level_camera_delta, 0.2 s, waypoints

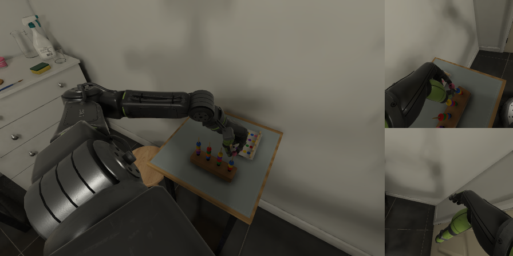R 512 240 -13, 0 100 0, 78 0 62, 96, tips 15 -12 123, 21 106 124, 4 106 125, -13 107 122, -28 104 102. L 136 490 369, 6 99 -15, -92 -1 -40, 5, tips 16 -33 124, 15 -61 126, 7 -44 67, -10 -42 60, -21 -41 54. Base. Head 51 46. Camera 635, 0 72 70, 100 0 0

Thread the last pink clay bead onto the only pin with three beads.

R500500500500500500500 L500523500500500500495t500495499i501505499m500500500r500500500l500500500 B500500500 E499500
